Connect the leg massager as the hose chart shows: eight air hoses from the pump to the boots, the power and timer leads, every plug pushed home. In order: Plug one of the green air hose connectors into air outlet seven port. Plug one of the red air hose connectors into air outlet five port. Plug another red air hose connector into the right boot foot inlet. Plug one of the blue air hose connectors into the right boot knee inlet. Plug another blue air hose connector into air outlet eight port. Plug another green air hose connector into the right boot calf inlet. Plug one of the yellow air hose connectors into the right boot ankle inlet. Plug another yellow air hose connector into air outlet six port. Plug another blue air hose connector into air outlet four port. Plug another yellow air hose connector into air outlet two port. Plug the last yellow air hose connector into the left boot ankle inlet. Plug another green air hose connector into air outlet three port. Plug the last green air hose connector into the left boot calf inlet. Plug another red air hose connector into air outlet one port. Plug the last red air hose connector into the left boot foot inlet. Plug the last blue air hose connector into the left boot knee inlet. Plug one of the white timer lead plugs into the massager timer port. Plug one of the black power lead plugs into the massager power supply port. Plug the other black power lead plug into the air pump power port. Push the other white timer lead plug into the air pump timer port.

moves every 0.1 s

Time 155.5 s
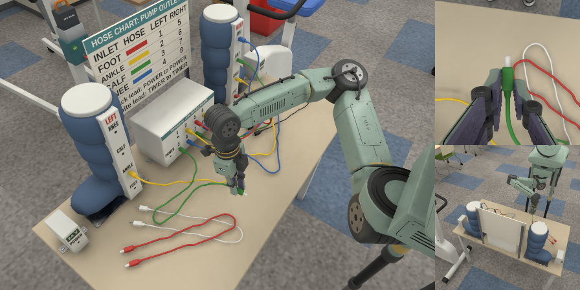C550 R518689373518598488444500417013e589627417

R468490503500547500500e492498499
R469490503500548500500e493504501
R469490503499548500500e494502500
R469490503499548500500e495503500
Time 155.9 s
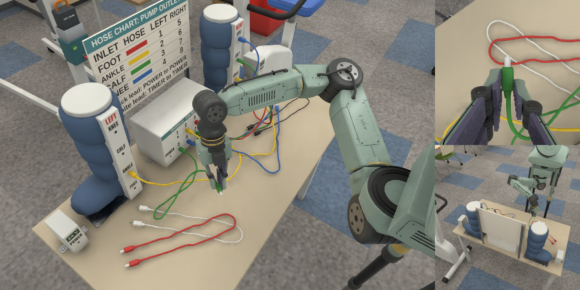C550 R505684375507597479404501472013e586627416

R469490502499547501500
R469490502499548501500e494501499
R469489502499548501500e493497498
R469490501499548501500e491499498
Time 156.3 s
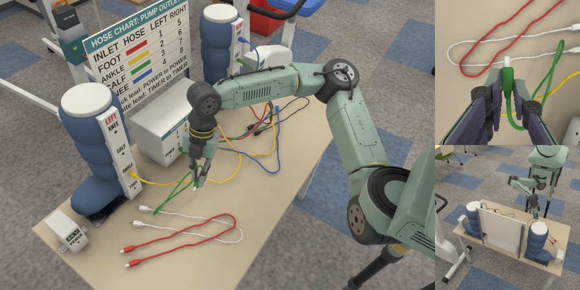C550 R491680375491597478408501540013e583627416

R469490501499548501500e488497497
R469490500499548501500e484498496
R468489501500548501500e480496494
R468490500500547502500e475500493
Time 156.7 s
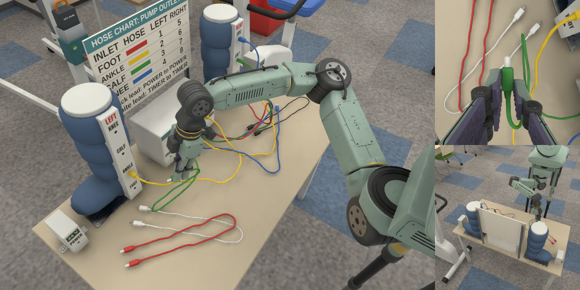C550 R478676376478597488456501590013e576625414

R469490500500547502500e472499491
R468490500500548502500e466500488
R468490500500546501500e463499485
R469491501501542501500e461500482
